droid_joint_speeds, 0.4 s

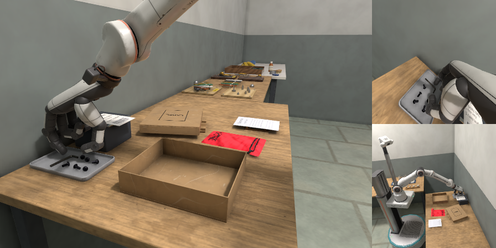R joints -17 55 71 8 18 -21, 819 272 28, 3 1 -100, 92 39 3, 22, tips 24 41 155, 22 106 170, 9 62 106, -14 57 94, -30 55 85. Torso joints 500. Base. Camera 303 551 283, 54 -78 -33, -82 -57 1

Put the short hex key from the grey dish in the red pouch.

[-0.05, 0.10, -0.17, -0.59, 0.04, 0.76, 0.89, -0.001, -0.003, -0.002, 0.004, -0.036, -0.012, 0.000, 0.000, 0.000, 0.000, 0.000, 0.000, 0.000, 0.000, 0.000, 0.000, 0.000, 0.000, 0.000]
